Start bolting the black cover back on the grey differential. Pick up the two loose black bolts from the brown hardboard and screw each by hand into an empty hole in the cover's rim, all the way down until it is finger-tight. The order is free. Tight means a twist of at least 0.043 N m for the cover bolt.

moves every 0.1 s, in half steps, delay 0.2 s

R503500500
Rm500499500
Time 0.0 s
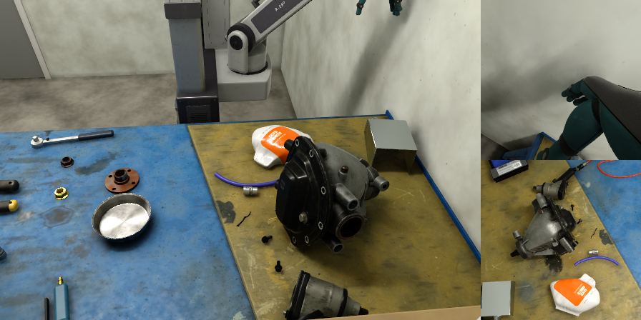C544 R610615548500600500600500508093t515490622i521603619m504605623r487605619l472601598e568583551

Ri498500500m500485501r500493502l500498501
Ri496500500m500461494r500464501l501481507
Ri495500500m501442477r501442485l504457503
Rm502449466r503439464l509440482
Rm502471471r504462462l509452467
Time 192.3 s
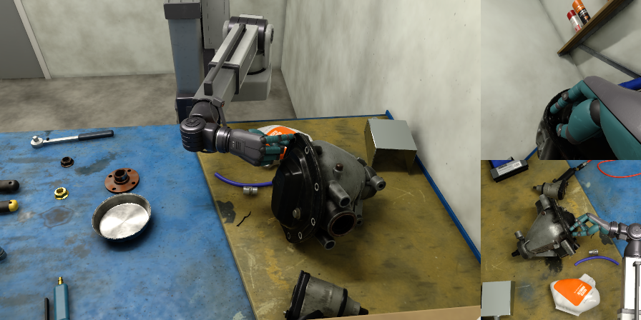C544 R528643418595518526531466411000t504538622i526556621m506536581r491531574l482531564e478647453

hold
Rt509508497i498497499
Rt509508496i498497499
R504498504t509509495i497496498
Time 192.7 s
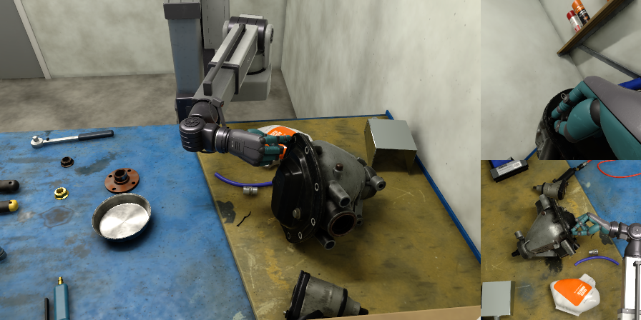C544 R527643418595518526531466411000t509540622i522551620m507536581r491531574l482531564e478647453

hold
Rt506507497i497495498
Rt506507497
hold
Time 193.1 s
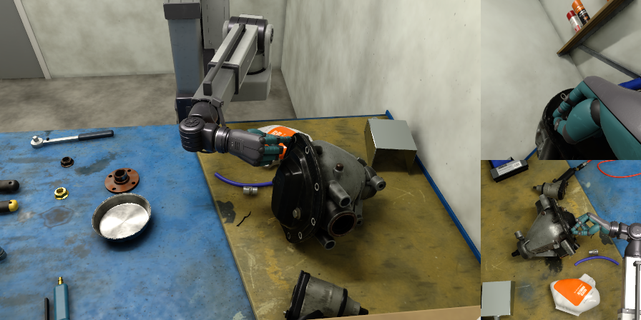C544 R527643418595518526531466411000t513543620i519552620m506536580r491531574l482531564e478647453

Rt502491502i498510502
Rt502488502i498512502
Rt501489502i499512502
Rt495494501i504505501
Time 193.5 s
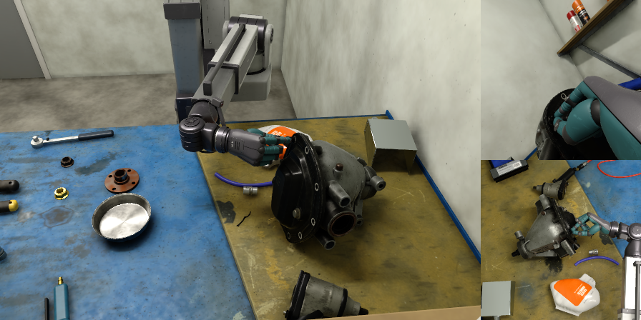C544 R527643418595518526531466411000t515538620i516559621m506535581r491531574l482531564e478647453

R501498501t490501501i510499501
Rt488505500i511495499
Rt492507500i507493499
Rt500509499i501492498
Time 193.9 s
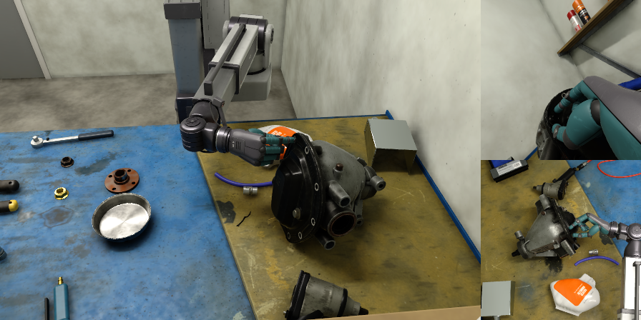C544 R528643418595518526531466411000t506534622i525562623m506535581r491531574l482531564e478647453

Rt508511498i496489497
Rt511513497i494488496
Rt511509499i496493498
R501500501t508507498
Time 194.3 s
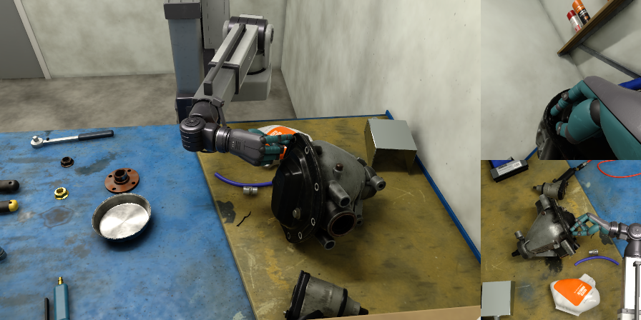C544 R528643418595518526531466411000t507540621i524551620m507536581r491531574l482531564e478647453

Rt508507498i498497499
Rt507508496i497496498
Rt507509496
Rt507509495i497495498
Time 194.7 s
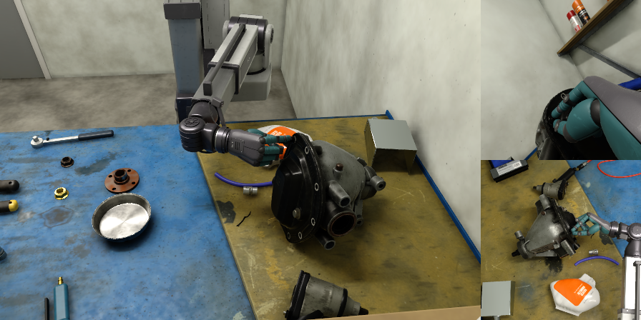C544 R527643418595518526531466411000t512540622i522552620m507536581r491531574l482531564e478647453

hold
Ri498494498
hold
Rt501493502i498508502
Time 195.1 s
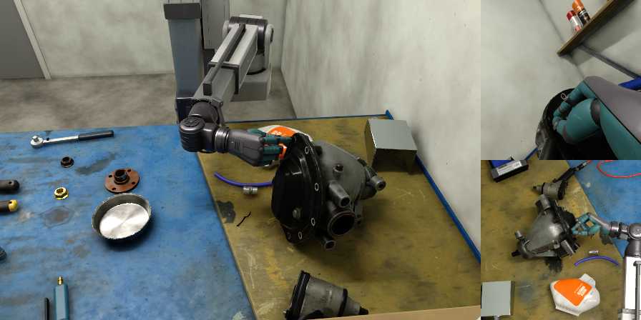C544 R527643418595518526531466411000t515542620i518553620m506536580r491531574l482531564e478647453

Rt501489502i498511502
Rt500489502i498511502
Rt496493501i502506501
R503498503t491499500i508501501
Rt488504500i511496500
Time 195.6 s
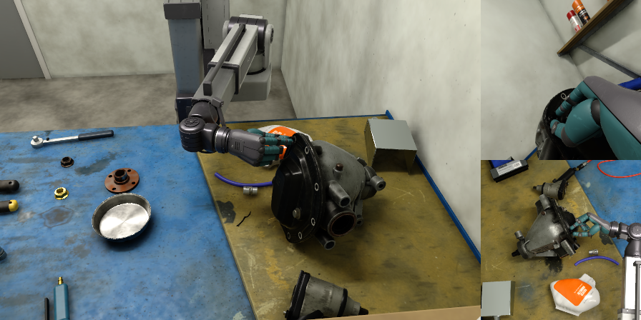C544 R528644418595519526531466411002t515533622i516563622m506535581r491531574l482531564e478647453

Rt490506500i510494499
Rt497508500i504493499
Rt505510499i498491498
Rt510513497i494488496
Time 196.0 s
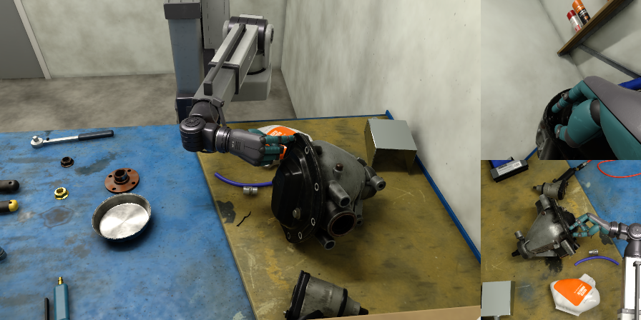C544 R528643418595518526531466411000t503536622i528559622m506535581r491531574l482531564e478647453

Rt512510498i495491497
hold
Rt508507498i498497499
Rt507508497i497497499
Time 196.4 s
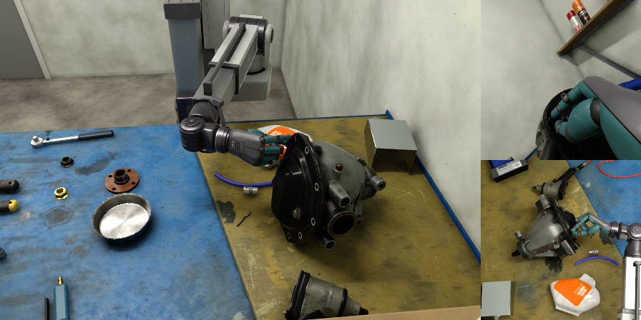C544 R527643418595518526531466411000t509540622i523551620m507536581r491531574l482531564e478647453

Rt508508496i497496498
Ri497496498
Rt507508496
Rt506507497i498495498
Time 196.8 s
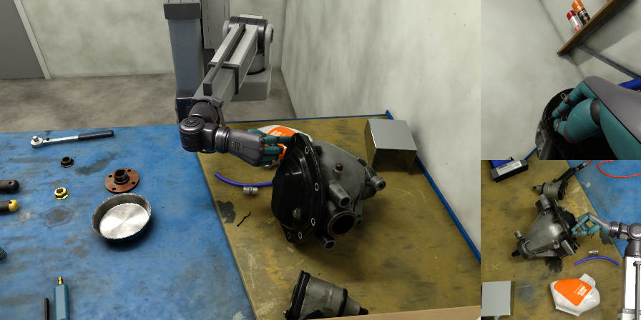C544 R527643418595518526531466411000t512542620i521552620m507536580r491531574l482531564e478647453

hold
Rt502493502i497508502
Rt502490501i498510502
Rt502489501i498511502
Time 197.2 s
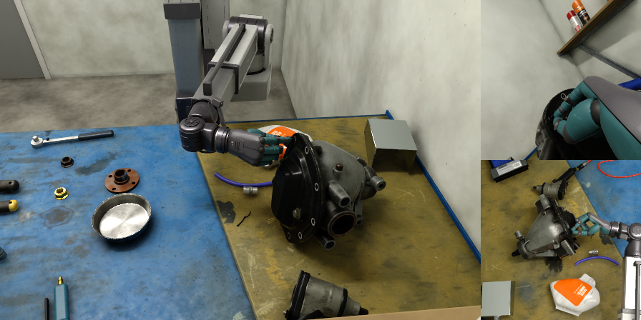C544 R527643418595518526531466411000t513543620i518553620m506536580r491531574l482531564e478647453

Rt499491501i501507501
R501498501t494497501i506502501
Rt489503500i510497500
Rt488506500i510494499
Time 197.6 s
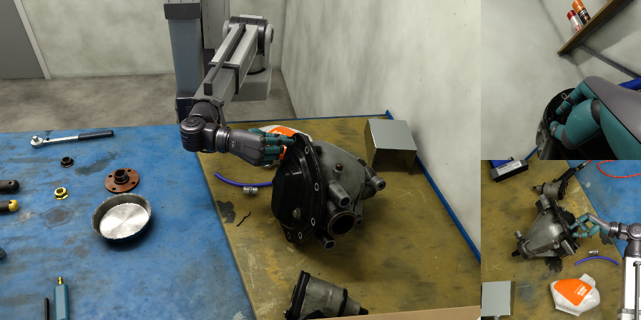C544 R528643418595519526531466411003t514532621i517564623m506535581r491531574l482531564e478647453

Rt493507500i506493499
Rt502509499i500492498
Rt509512498i495489497
Rt511513497i494488496
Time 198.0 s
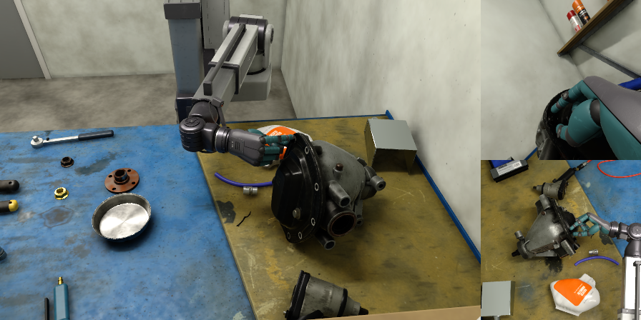C544 R527643418595518526531466411000t502537622i528558622m506536581r491531574l482531564e478647453

Rt510508499i497494498
Rt508506498i498497499
Ri498497499
Rt507507497i497496499
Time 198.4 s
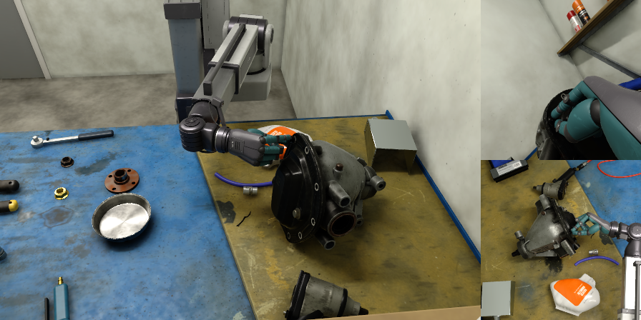C544 R527643418595518526531466411000t509541622i523551620m507537581r491531574l482531564e478647453

Rt506508496i497496498
Rt506507496i497495498
Rt506507496
hold
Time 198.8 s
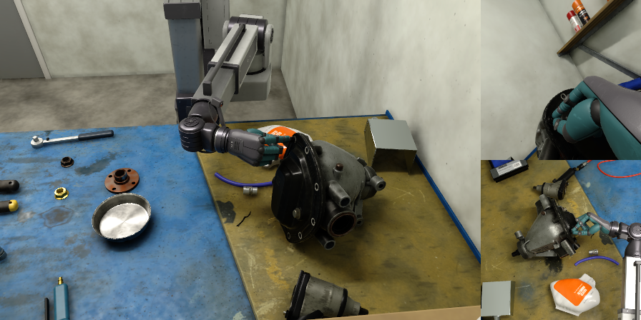C544 R527643418595519526531466411000t513542621i520550620m506536580r491531574l482531564e478647453

Ri499497499
Rt502493502i497511503
Rt502490502i497514503
R503500503i498513503
Rt496494500i503506501
Rt491500500i509500501
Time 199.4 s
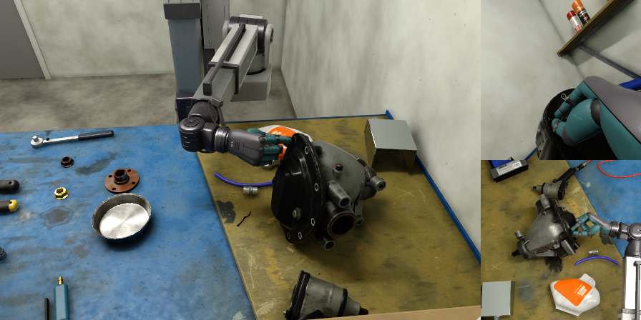C544 R527643418595518526531466411000t515535621i516561622m506535581r491531574l482531564e478647453

Rt488505500i511496499
Rt491507500i509494499
R501498501t498508499i502492498
Rt506510499i497490498
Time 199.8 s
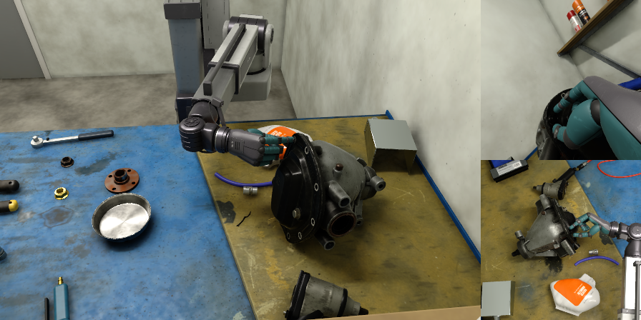C544 R527643418595518526531466411000t505535622i526561622m506535581r491531574l482531564e478647453

Rt510513497i494488496
Rt511509499i496493498
Rt508507498
Ri498497499
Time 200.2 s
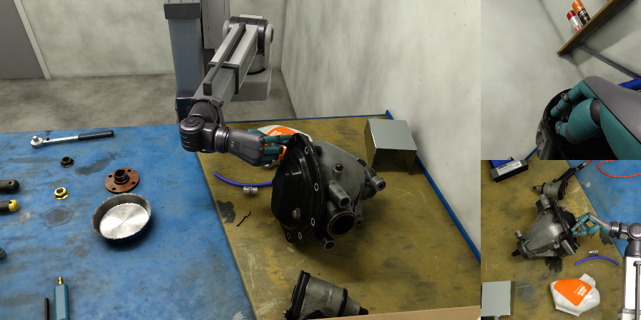C544 R527643418595518526531466411000t509541622i524550620m507537581r491531574l482531564e478647453

Rt506507497i497497499
Rt506507496
Rt506507496i498498499
Ri498498499
